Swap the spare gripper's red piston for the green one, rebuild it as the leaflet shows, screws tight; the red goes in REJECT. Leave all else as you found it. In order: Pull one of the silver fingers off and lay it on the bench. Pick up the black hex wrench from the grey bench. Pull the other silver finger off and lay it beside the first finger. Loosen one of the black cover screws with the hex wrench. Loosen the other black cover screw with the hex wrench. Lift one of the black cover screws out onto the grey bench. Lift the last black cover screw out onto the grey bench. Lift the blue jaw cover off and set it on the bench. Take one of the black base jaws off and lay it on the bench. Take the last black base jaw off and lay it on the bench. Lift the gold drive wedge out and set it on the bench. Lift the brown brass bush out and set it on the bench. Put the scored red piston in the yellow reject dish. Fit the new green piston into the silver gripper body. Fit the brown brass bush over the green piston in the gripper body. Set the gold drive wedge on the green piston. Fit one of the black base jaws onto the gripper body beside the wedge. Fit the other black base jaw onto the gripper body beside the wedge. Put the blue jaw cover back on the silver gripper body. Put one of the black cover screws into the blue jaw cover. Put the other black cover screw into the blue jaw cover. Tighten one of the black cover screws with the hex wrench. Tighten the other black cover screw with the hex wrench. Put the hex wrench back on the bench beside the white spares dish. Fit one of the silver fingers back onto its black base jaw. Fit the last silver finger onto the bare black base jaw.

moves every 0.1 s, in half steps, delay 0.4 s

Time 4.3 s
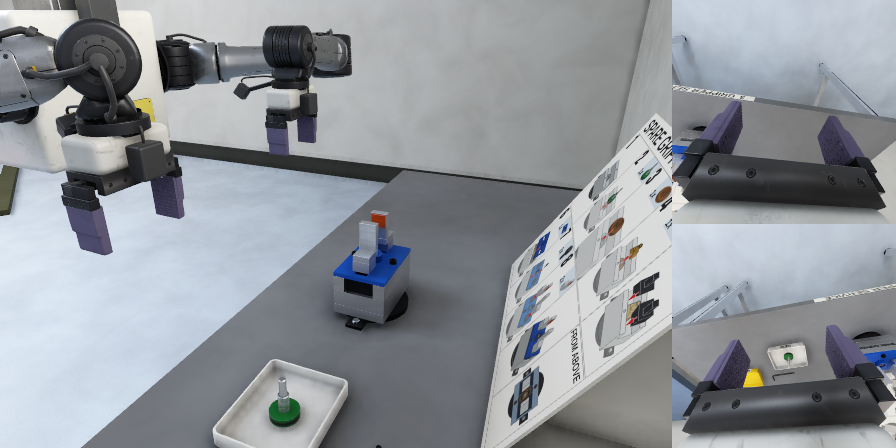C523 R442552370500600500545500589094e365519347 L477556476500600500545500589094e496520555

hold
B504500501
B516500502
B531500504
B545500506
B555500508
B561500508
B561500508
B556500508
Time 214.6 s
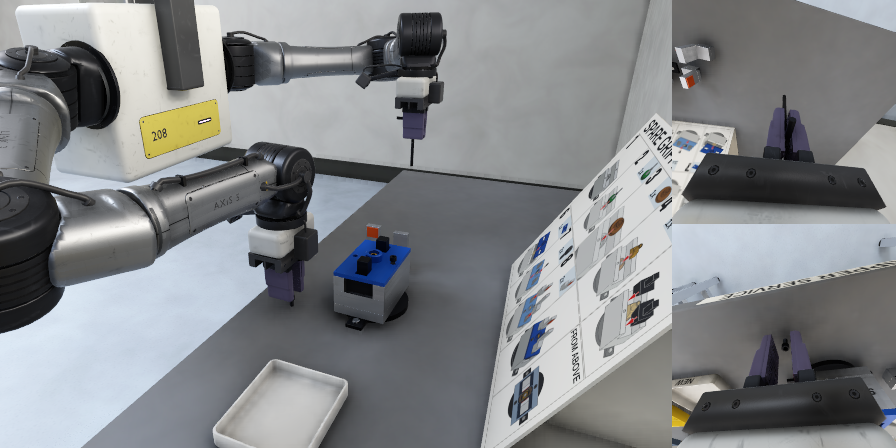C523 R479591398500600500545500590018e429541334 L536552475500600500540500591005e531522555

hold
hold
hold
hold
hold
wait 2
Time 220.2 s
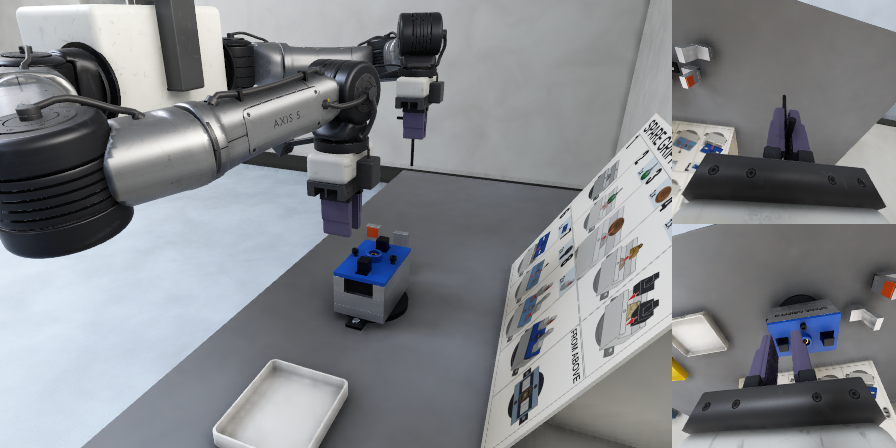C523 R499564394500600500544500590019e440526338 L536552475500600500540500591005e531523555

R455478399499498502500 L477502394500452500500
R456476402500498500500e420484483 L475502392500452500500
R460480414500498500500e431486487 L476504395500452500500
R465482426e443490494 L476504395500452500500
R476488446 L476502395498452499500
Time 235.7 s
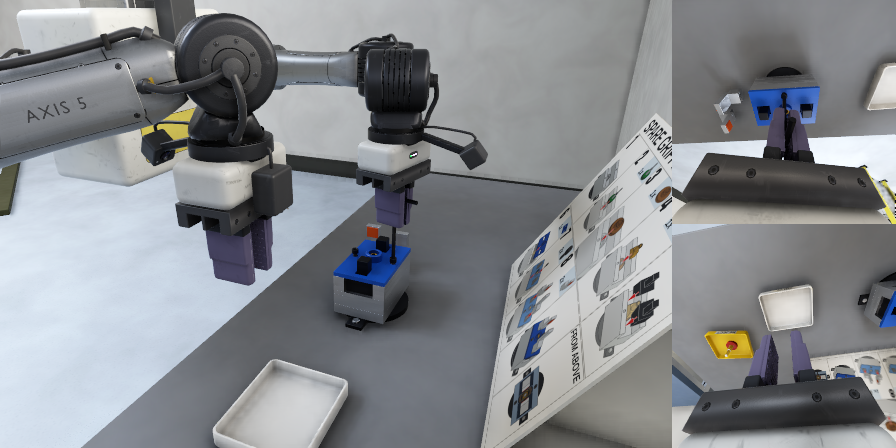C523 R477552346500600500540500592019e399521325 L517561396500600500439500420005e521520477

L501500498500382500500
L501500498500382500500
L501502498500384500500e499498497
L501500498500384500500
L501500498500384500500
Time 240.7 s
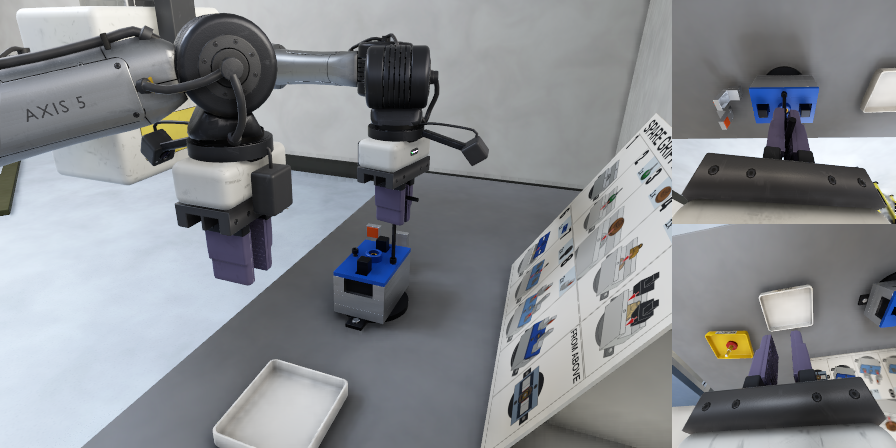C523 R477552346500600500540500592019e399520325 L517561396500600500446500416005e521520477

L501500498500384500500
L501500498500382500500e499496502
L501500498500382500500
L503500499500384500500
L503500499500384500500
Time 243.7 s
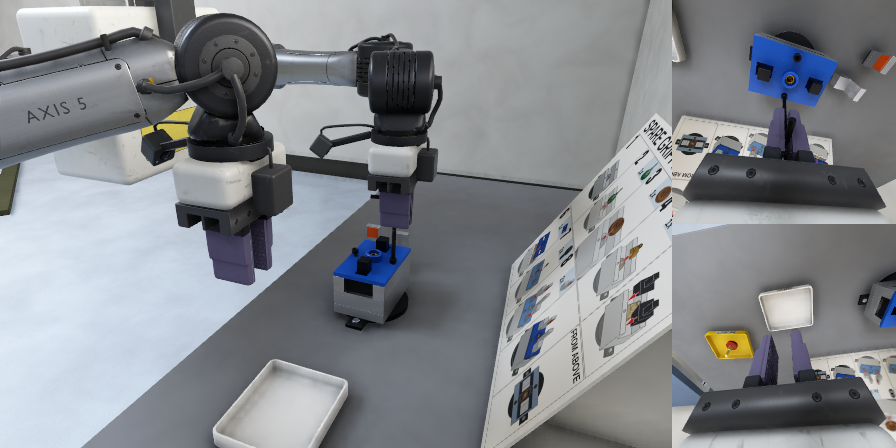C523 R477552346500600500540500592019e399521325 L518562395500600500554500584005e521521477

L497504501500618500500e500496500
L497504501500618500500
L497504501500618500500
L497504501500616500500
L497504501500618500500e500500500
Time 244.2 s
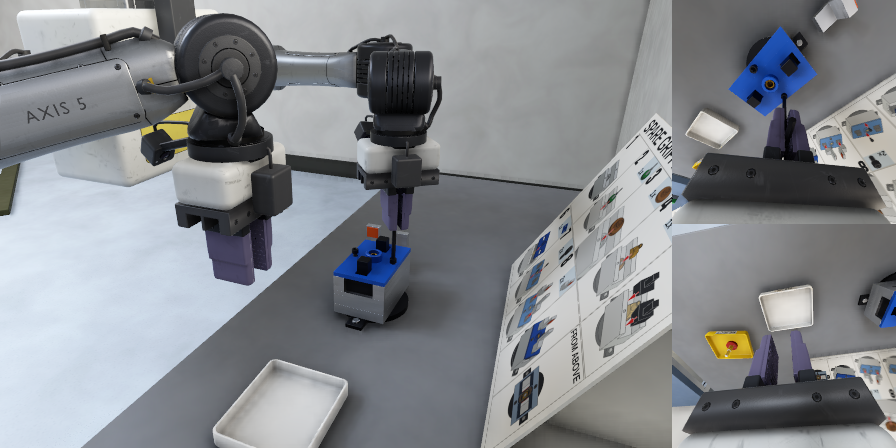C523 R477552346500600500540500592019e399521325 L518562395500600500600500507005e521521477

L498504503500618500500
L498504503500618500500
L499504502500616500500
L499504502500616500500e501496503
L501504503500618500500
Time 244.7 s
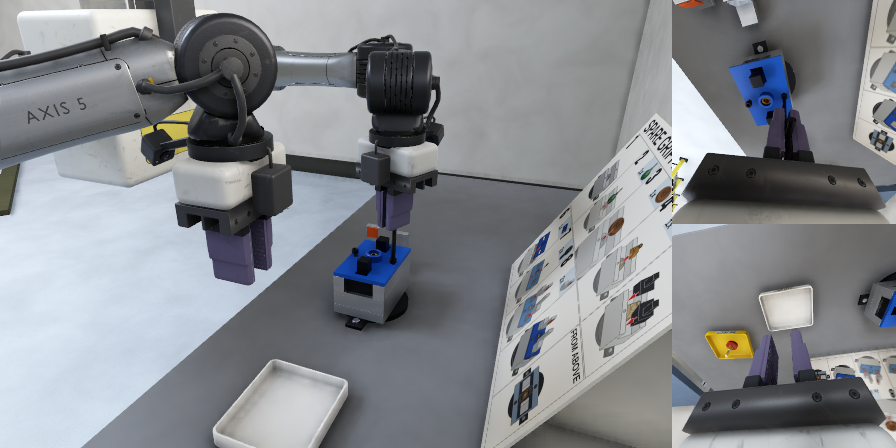C523 R477552346500600500540500592019e399521325 L517562395500600500548500412005e521520477

L501502503500610500500
L499496502500566500500
L500488500500510500500
L500488500500452500500
L498494499500408500500e499492495
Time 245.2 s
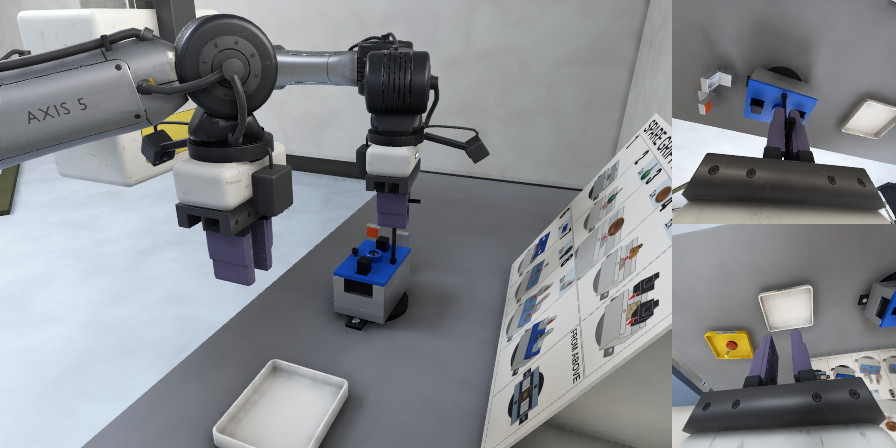C523 R477552346500600500540500592019e399522325 L517563396500600500450500414005e521520478

L499500497500388500500
L499500497500384500500
L501502498500382500500e499500502
L501498498500382500500
L501498498500384500500
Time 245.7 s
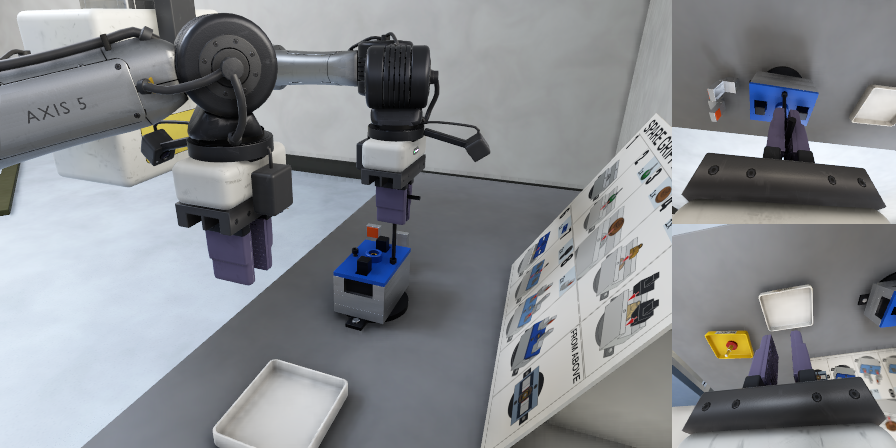C523 R477552346500600500540500592019e399521325 L517561396500600500463500407005e521520477

L501500498500384500500e499498502
L501502498500382500500
L503500499500384500500
L503498499500384500500
L503500499500382500500e500496500
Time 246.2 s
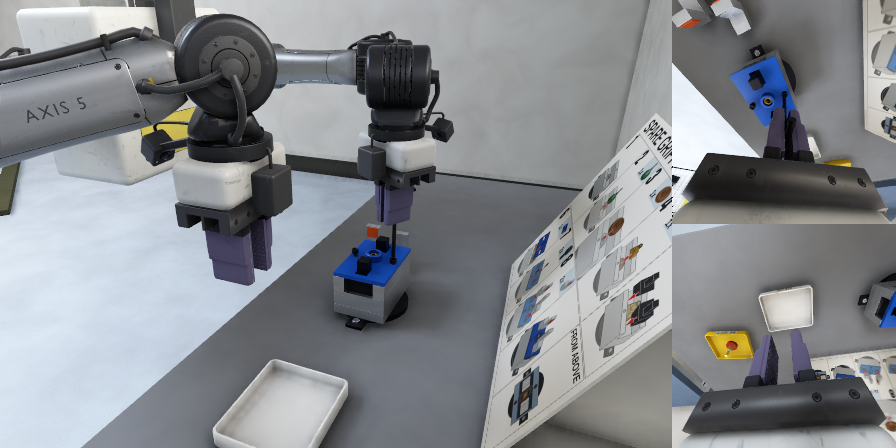C523 R477552346500600500540500592019e399521325 L517561395500600500562500421005e521520477

L500500500500382500500
L502500501500382500500
L502502501500384500500e501496503
L502500501500384500500
L502498501498384499500
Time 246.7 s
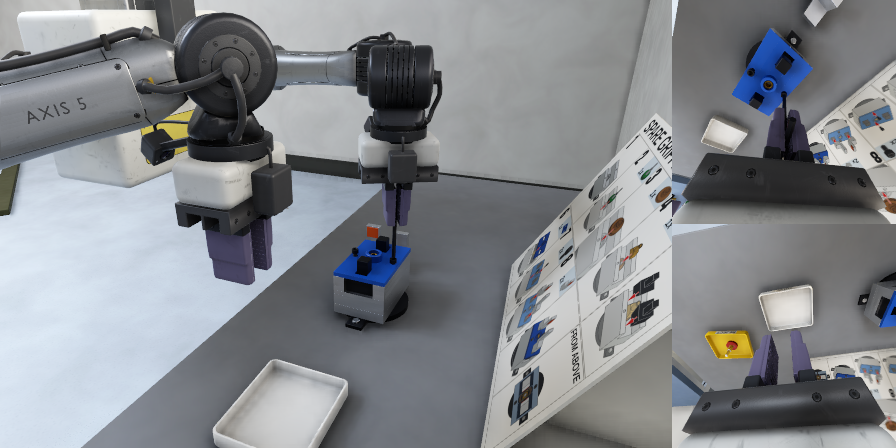C523 R477552346500600500540500592019e399521325 L518561395500600500597500525005e521519477

L501500503500384500500
L501500503500382500500
L501502503500390500500e502498501
L499508502500428500500
L500514500500470500500
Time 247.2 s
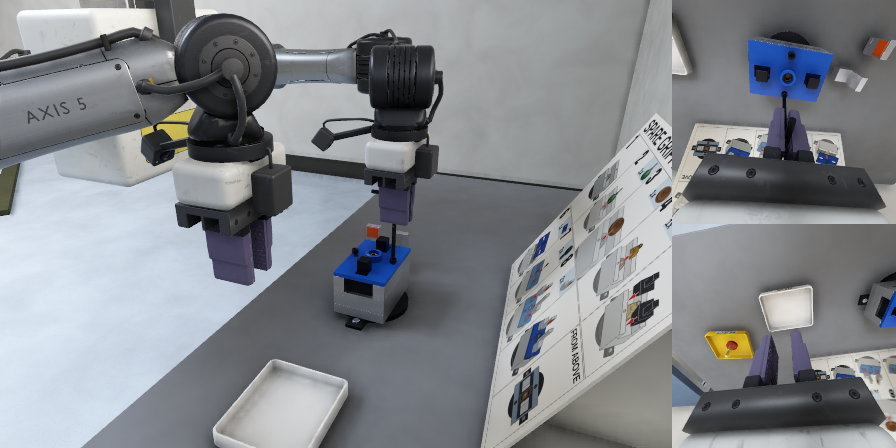C523 R477552346500600500540500592019e399521325 L518561395500600500537500593005e521519477

L500512500500504500500
L500504500500522500500
L500504500500520500500
hold
hold
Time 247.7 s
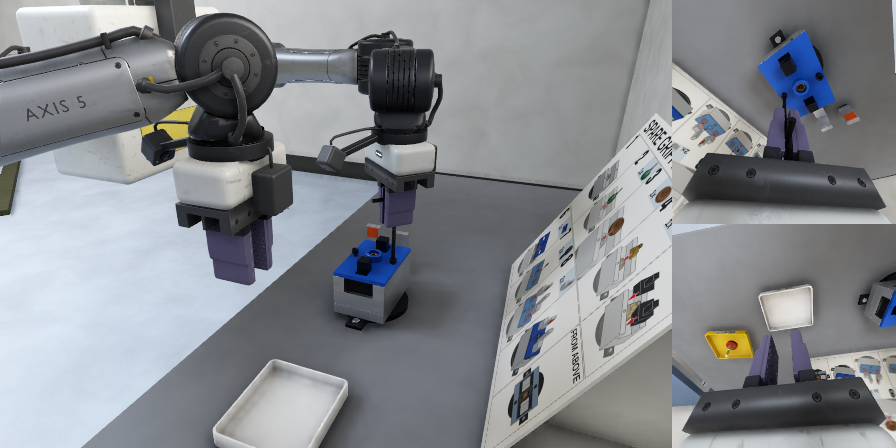C523 R477552346500600500540500592019e399521325 L518562396500600500465500594005e521520477

L500504500500548500500
L500504500500594500500e499500497
L498504499500616500500
L498504499500618500500
L498504499500618500500e499498495
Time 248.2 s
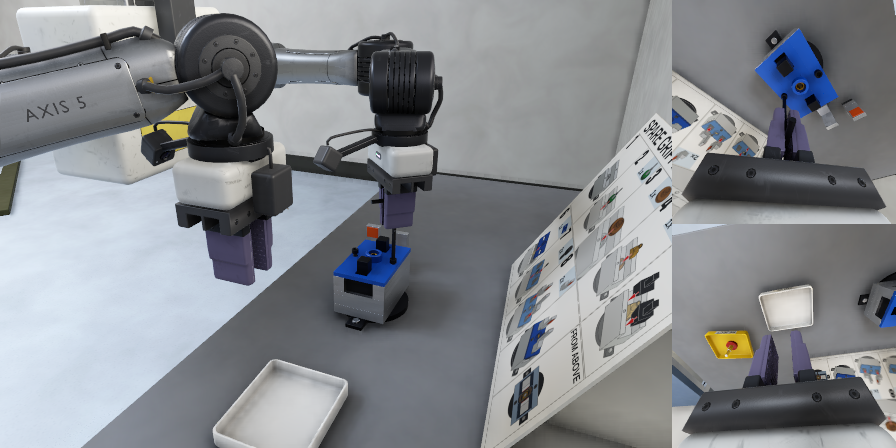C523 R477552346500600500540500592019e399521325 L518563396500600500477500597005e521520477

Re500502500 L498504499500618500500
L498504499500616500500
L498504499500616500500
L497504501500616500500e499498497
L497504501500616500500
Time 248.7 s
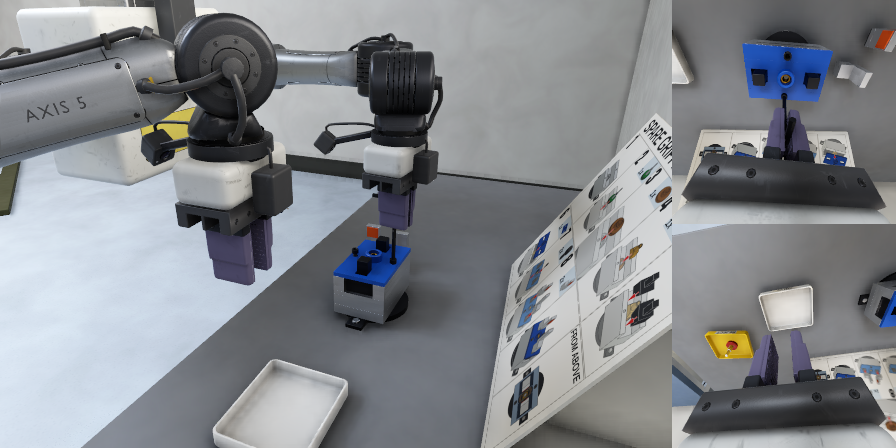C523 R477552346500600500540500592019e399521325 L518563395500600500562500578005e521520477

L497504501500618500500
L497504501500618500500
L497504501500616500500
Re498500499 L496504502500616500500e501496503
L498504503500618500500
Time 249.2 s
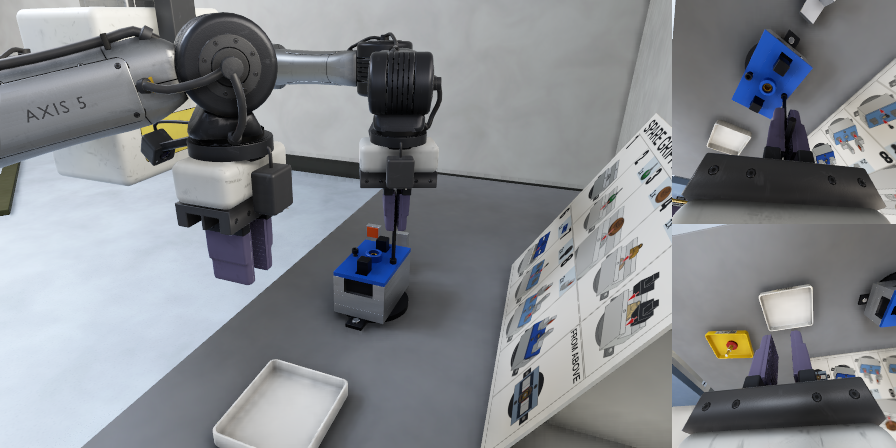C523 R477552346500600500540500592019e399521325 L517563395500600500597500476005e521520477

L498504503500618500500
L499504502500616500500
L499504502500616500500e501498505
L501504503500616500500
L501502503500608500500
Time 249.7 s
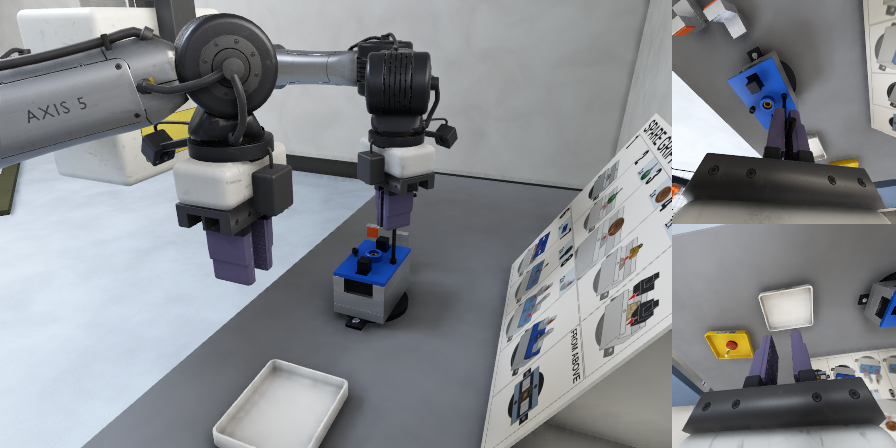C523 R477552346500600500540500592019e399521325 L517563396500600500529500404005e521520477

L499496502500566500500
L500488500500512500500
L500488500502452501500
L498494499502408501500e498492496
L499500497500386500500
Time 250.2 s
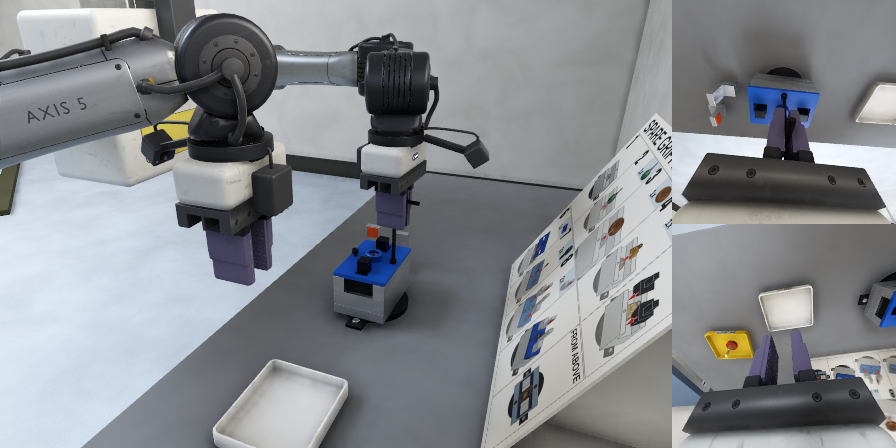C523 R477552346500600500540500592019e399521325 L517563396500600500443500418005e521520478

L499498497498384499500
L501500498500384500500e499498502
L501500498500384500500
L501500498500382500500
L501500498500382500500e499498497
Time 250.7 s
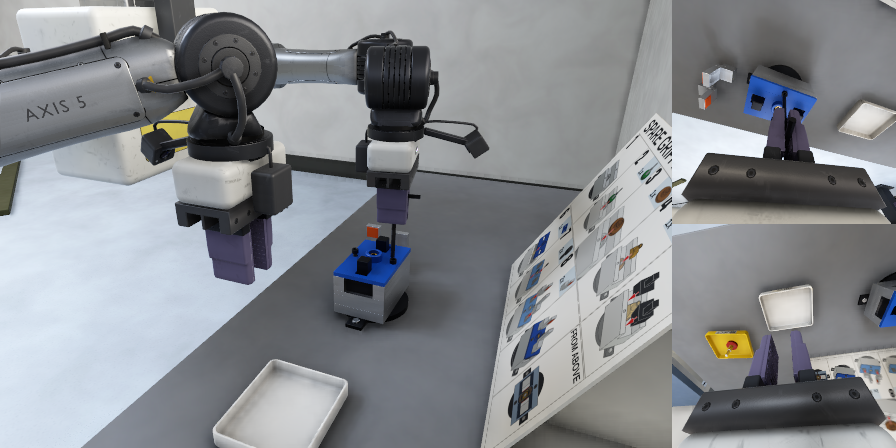C523 R477552346500600500540500592019e399521325 L517561396500600500494500400005e521520477

L501500498500384500500
L503500499500384500500
L503502499500384500500e499498497
L502500501500382500500
L502498501500382500500
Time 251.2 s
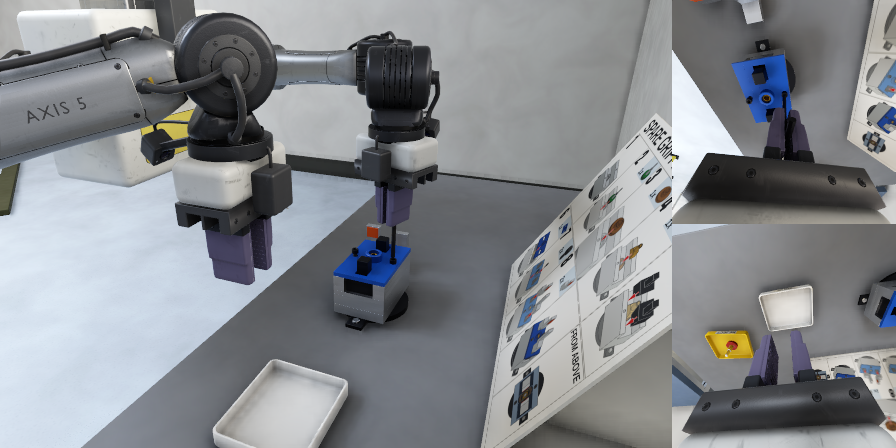C523 R477552346500600500540500592019e399521325 L517561395500600500583500445005e521519477

L502500501500384500500e500494500
L502500501500384500500
L502500501500384500500
L502500501500382500500
L501502503500384500500e502496501
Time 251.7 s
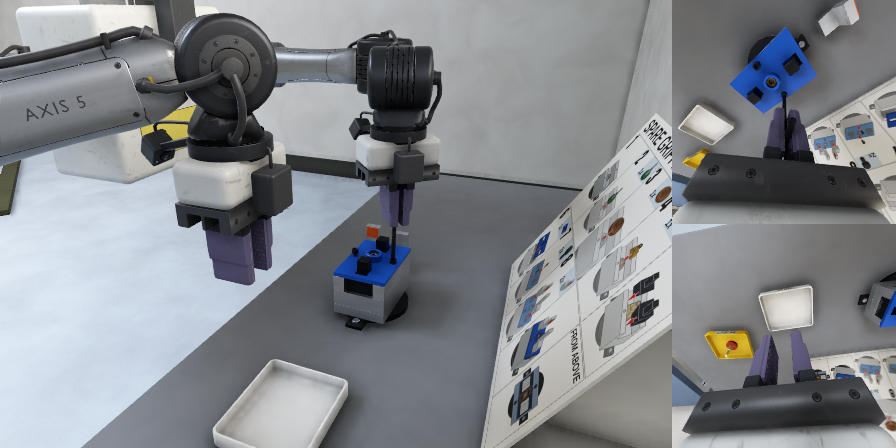C523 R477552346500600500540500592019e399521325 L518561395500600500594500535005e521519477

L501500503500382500500
L501500503500390500500
L499508502500426500500
L499514502
L500512500500506500500
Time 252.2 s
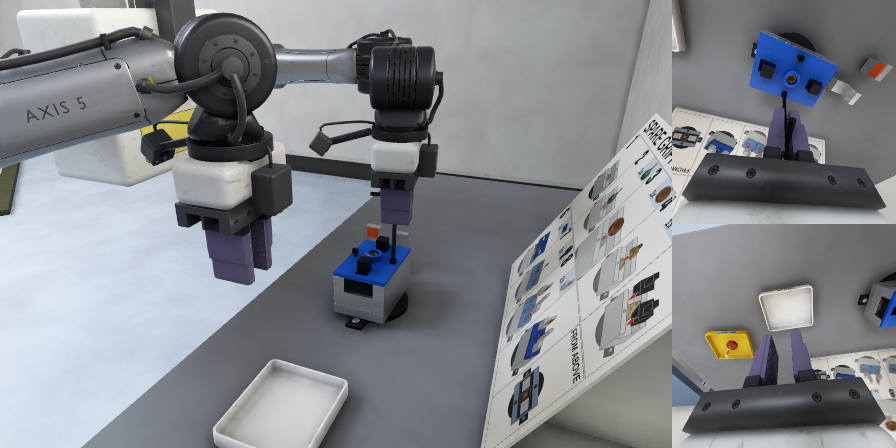C523 R477552346500600500540500592019e399521325 L518561396500600500517500599005e521518477

L500506500500522500500
L500504500500520500500
hold
hold
L500504500501546498500
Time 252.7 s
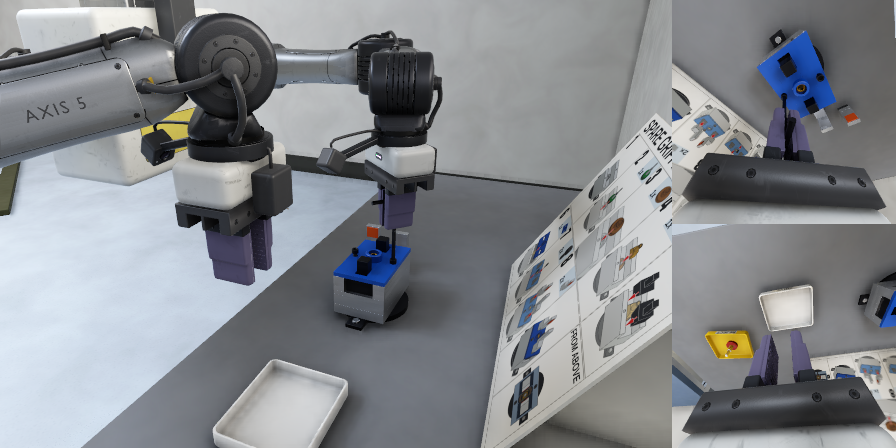C523 R477552346500600500540500592019e399521325 L518563396500600500467500594005e521519478

L498504499501592498500e498494499
L499504497500614500500
L499504497500618500500
L498504499500618500500
L498504499500618500500e499502497
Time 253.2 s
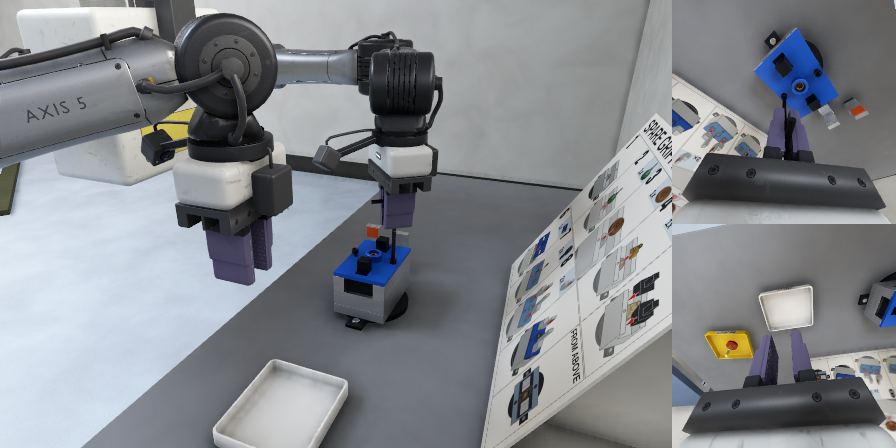C523 R477552346500600500540500592019e399521325 L518563396500600500495500600005e521519477

L498504499500618500500
L498504499500618500500
L497504501500618500500e499498497
L497504501500616500500
L497504501500618500500
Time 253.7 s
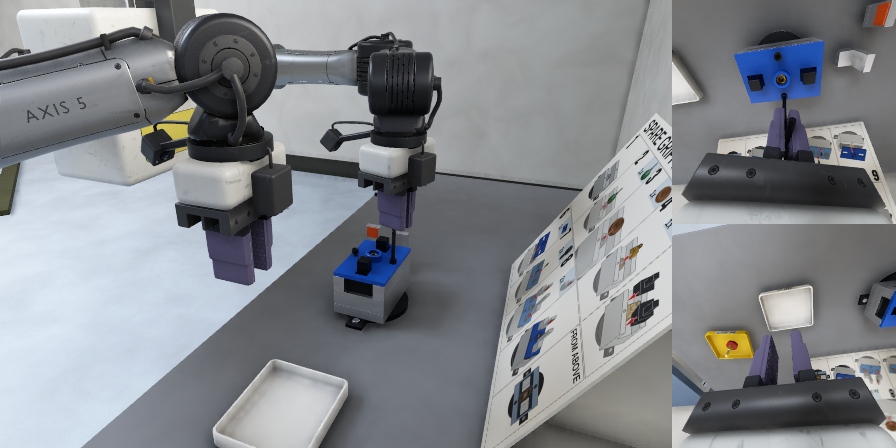C523 R477552346500600500540500592019e399521325 L518563395500600500583500556005e521520477

L497504501500618500500
L497504501500618500500e500500500
L497504501500618500500
L498504503500618500500
L498504503500616500500
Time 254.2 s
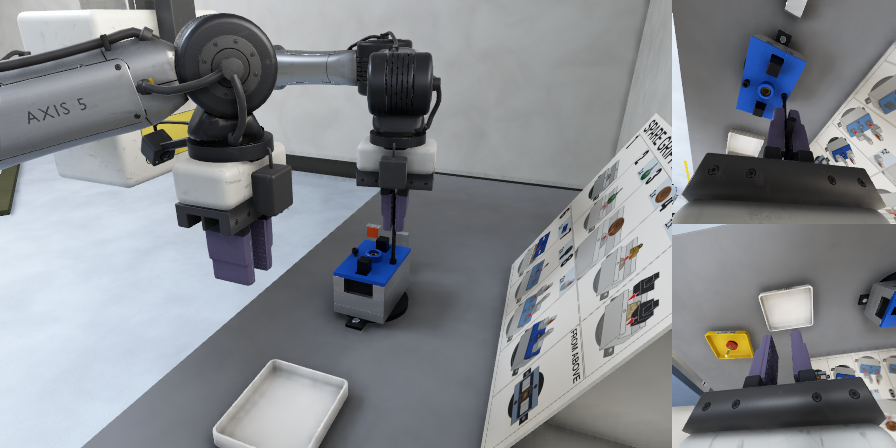C523 R477552346500600500540500592019e399522325 L517563395500600500594500467005e521520477

L499504502500616500500e501500505
L499502502500616500500
L501502503500616500500
L501502503500608500500
L499494502502566501500
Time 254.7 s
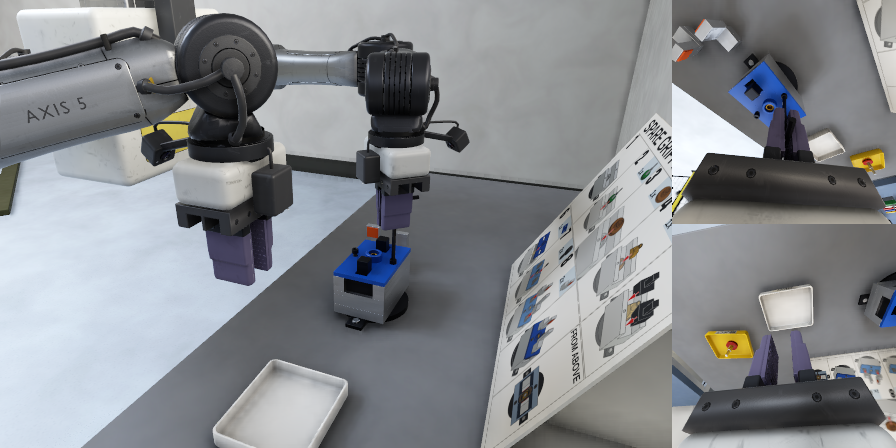C523 R477552346500600500540500592019e399521325 L517563396500600500519500402005e521520477

L500488500500512500500e499490497
L498488499500450500500e499486502
L498494499500408500500e499490502
L498500499500388500500
L501498498500384500500
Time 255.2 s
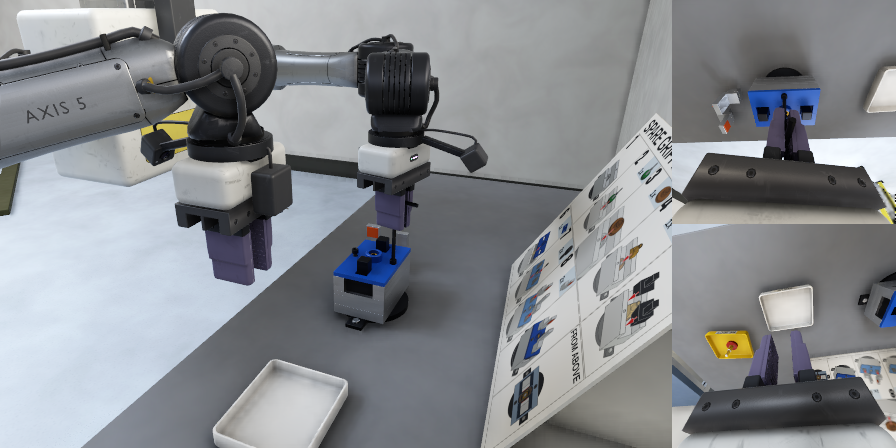C523 R477552346500600500540500592019e399521325 L517563396500600500435500424005e521521478

L501500498500382500500e499498495
L501500498500382500500
L501500498500382500500
L501502498500384500500e499498502
L501500498500384500500
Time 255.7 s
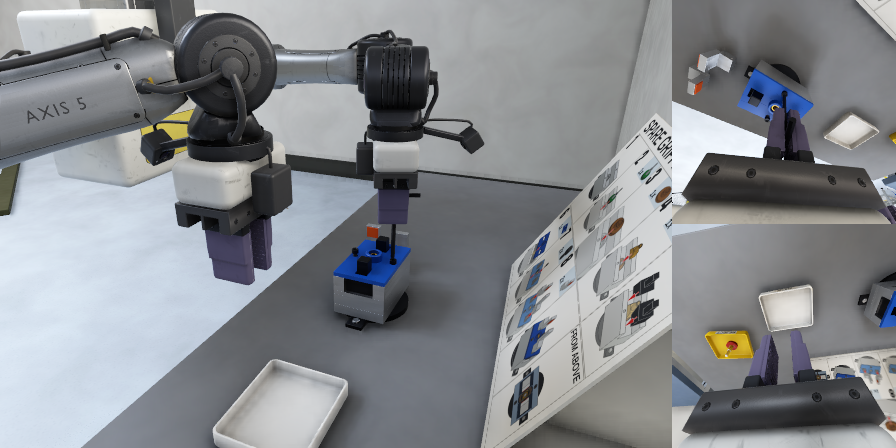C523 R477552346500600500540500592019e399521325 L517561396500600500514500401005e521519477

L503498499500384500500
L503500499500382500500e499496497
L503500499500384500500
L502500501500384500500
L502502501500384500500e501500503
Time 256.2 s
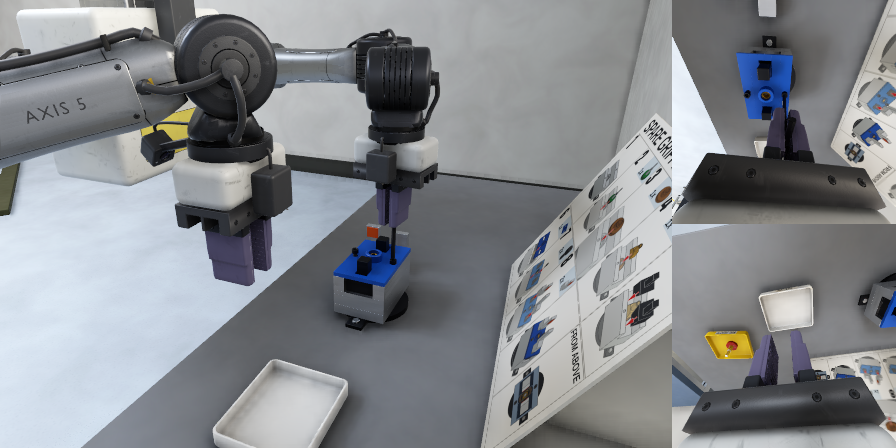C523 R477552346500600500540500592019e399521325 L517561395500600500593500463005e521519477

L502500501500382500500
L502500501500382500500
L501500503500382500500e501494505
L501500503500382500500
L501498503500384500500
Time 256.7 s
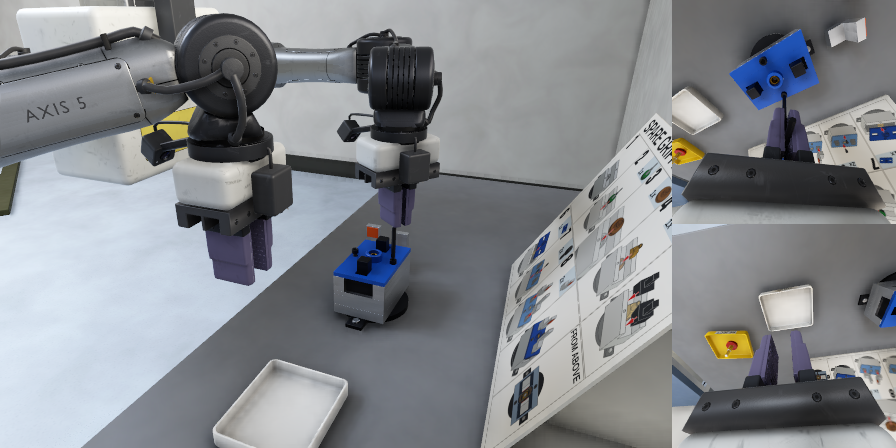C523 R477552346500600500540500592019e399521325 L518561395500600500579500562005e521518477

L499500502500390500500
L500508500500426500500
L500514500
L500510500500506500500
L500506500500522500500e500496500
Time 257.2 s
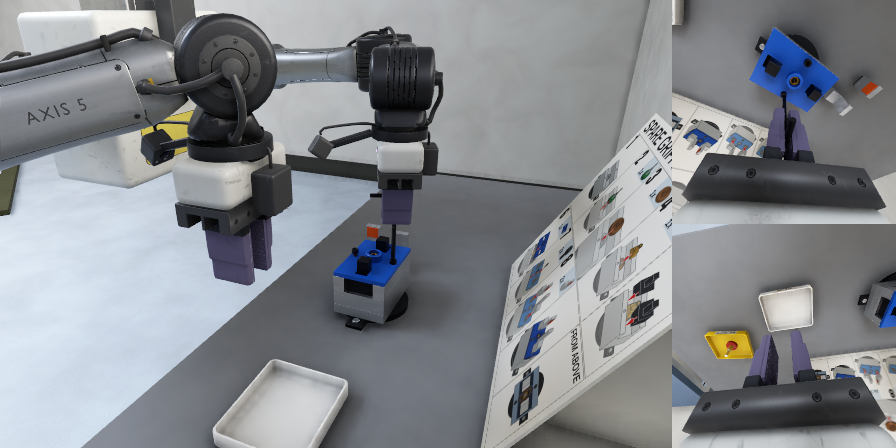C523 R477552346500600500540500592019e399522325 L518561396500600500486500599005e521518477

L500502500500520500500
hold
hold
hold
L500502500501528498500
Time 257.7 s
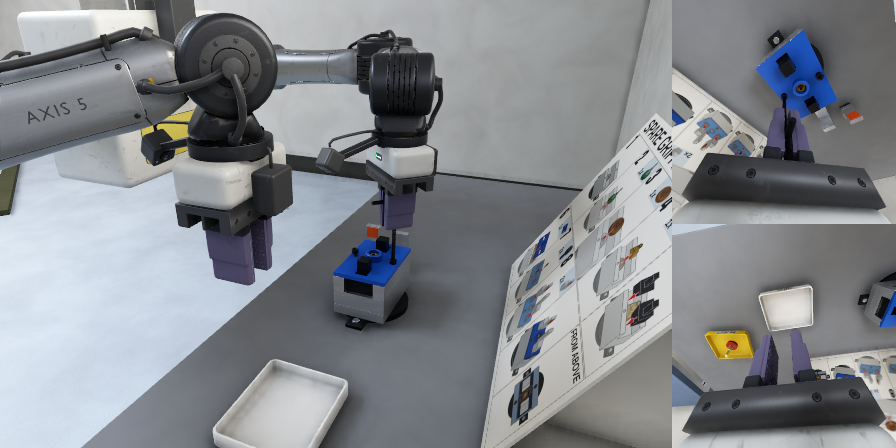C523 R477552346500600500540500592019e399521325 L518563396499600500473500596005e521518478

L500502500501554498500
L500502500500568500500
L500502500500568500500
L500502500500568500500
L500502500500568500500e499496497
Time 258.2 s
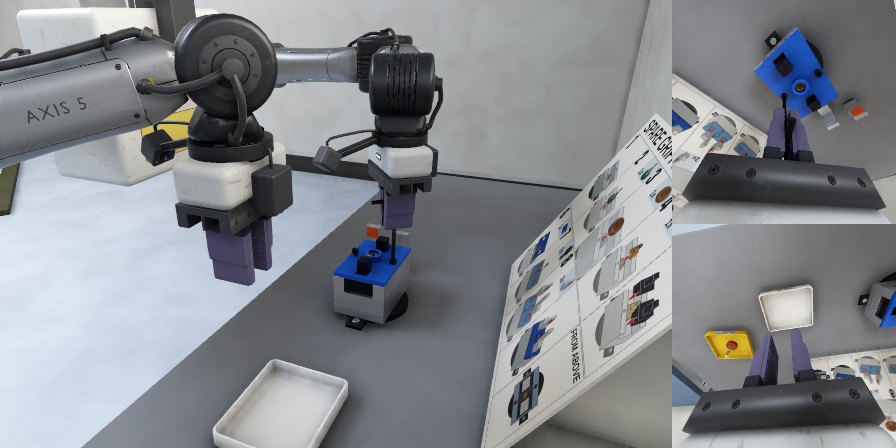C523 R477552346500600500540500592019e399521325 L518563396500600500481500598005e521518477

L498502499500570500500
L498502499500570500500
L498502499500568500500
L498502499500568500500
L498502499500568500500
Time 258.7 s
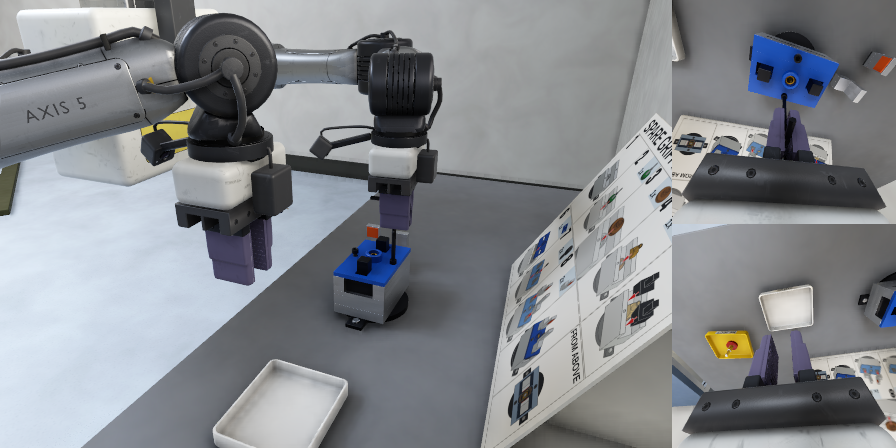C523 R477552346500600500540500592019e399521325 L518563396500600500540500592005e521519477

L498502499500568500500e499498495
L498502499500568500500
L498502499500568500500
L498502499500568500500
L497502501500568500500
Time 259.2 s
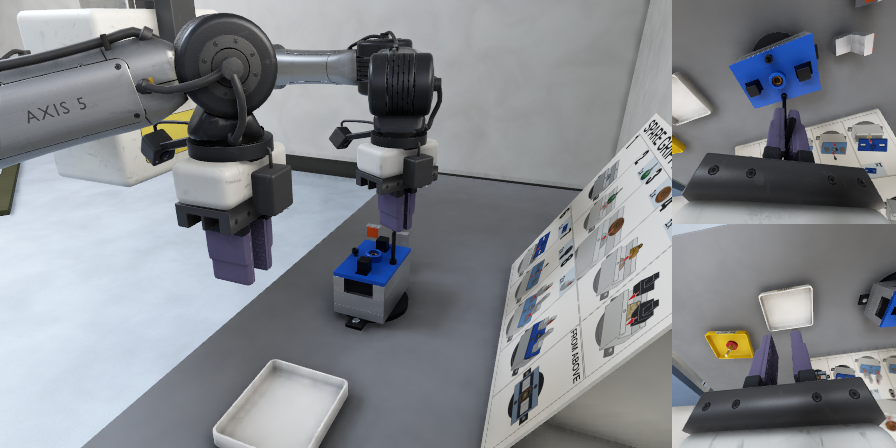C523 R477552346500600500540500592019e399521325 L518563395500600500589500546005e521519477

L497502501500570500500
L497502501500566500500e500494500
L497502501500552500500
L499502502500536500500
L499502502499528502500
